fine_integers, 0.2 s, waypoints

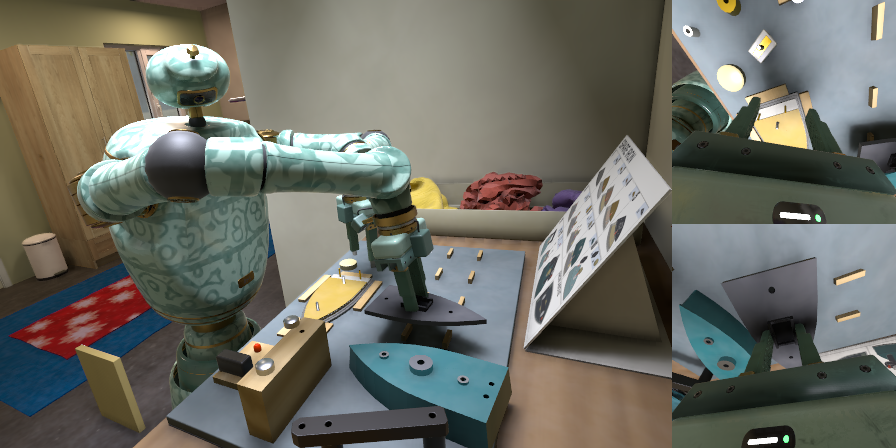R 638 -109 892, 17 -1 -98, 11 99 0, 32. L 469 59 893, 0 0 -100, 84 -54 0, 64. Base. Camera 824 -659 1226, -48 82 -31, 88 46 -13
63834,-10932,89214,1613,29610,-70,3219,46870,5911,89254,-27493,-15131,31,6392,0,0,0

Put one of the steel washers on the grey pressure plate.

60084,-9767,90235,5647,29140,-432,2196,48745,9732,89193,-29648,-10276,33,2896,-2,-8,-4
